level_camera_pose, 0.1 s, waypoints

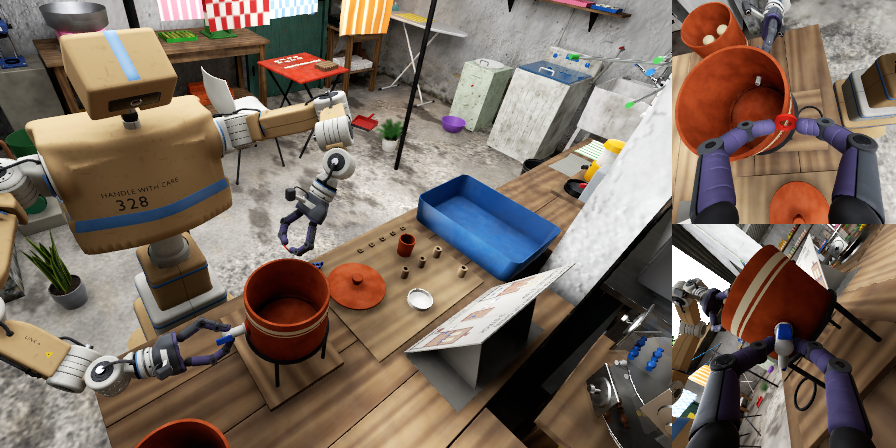R -183 728 443, 91 -6 41, 27 84 -47, 14, tips 0 -15 145, 0 15 146. L -64 609 605, -47 77 -44, -56 13 82, 20, tips 0 20 130, 0 -17 131. Base. Camera 907, 6 65 76, 100 -9 0
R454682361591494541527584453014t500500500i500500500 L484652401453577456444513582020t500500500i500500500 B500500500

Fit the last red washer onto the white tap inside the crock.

R454682360591493541527584453000t500526486i500462476 L476653372438571467455502589006t500496498i500505497
